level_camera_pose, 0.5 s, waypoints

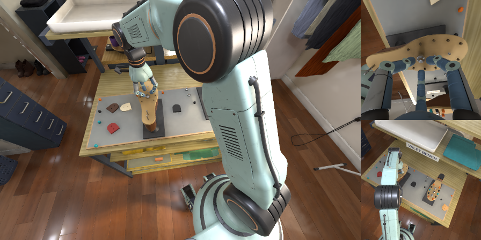R -163 451 450, 0 100 1, 52 0 85, 28, tips 0 -22 146, 20 10 147, -18 12 147. Base. Camera 661, 0 84 54, 100 0 0
R459613362500600501552500585028t500500500i500500500m500500500 B500500500

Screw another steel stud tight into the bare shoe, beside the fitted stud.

R469610367500600501533499594032t500498500i502502500m498500500
